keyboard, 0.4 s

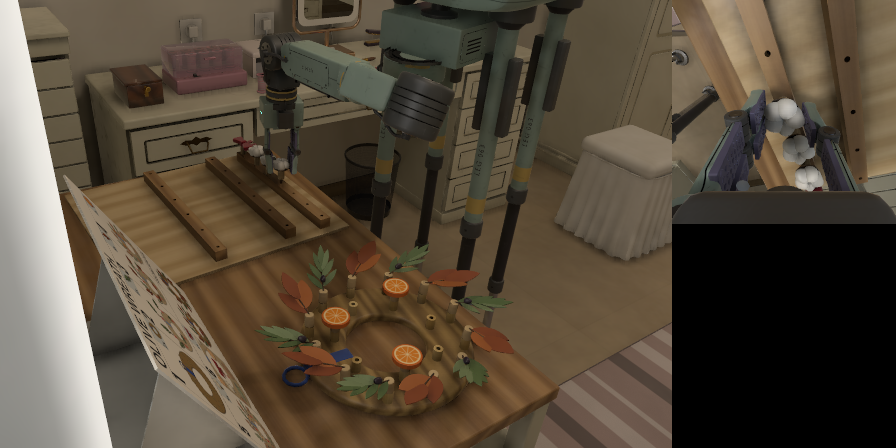R -90 593 1205, 0 100 0, -96 0 -29, 36. Base. Camera 672, 3 52 85, 100 -5 0

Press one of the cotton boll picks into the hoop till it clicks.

> d7 r65 s24 x36
